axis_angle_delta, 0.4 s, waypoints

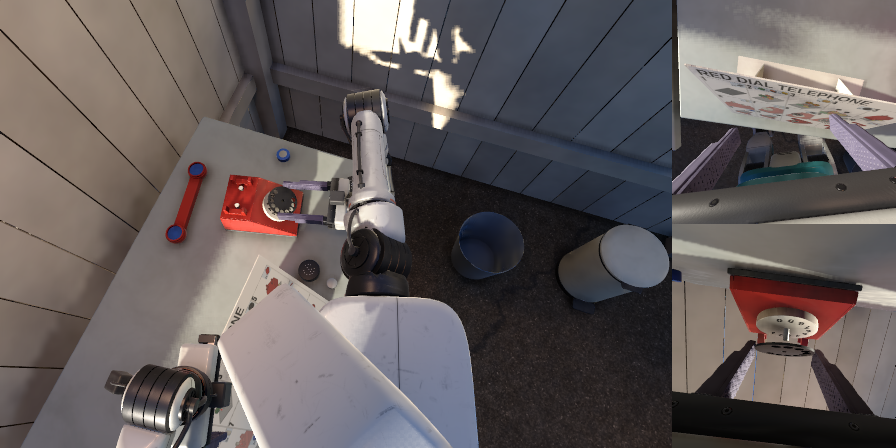R 260 -492 98, 100 -6 -5, 7 100 3, 80. L 303 -33 317, 0 0 -100, 0 -100 0, 128. Base. Camera 102 -59 1058, 2 -36 -93, -100 -3 -1

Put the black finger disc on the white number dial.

right position: 0.7 -0.1 -1.4; rotation: -0.02 -0.01 1.00 0.7; gripper: 7.1
left position: 0.0 0.0 0.0
base: 0.0 0.0 0.0
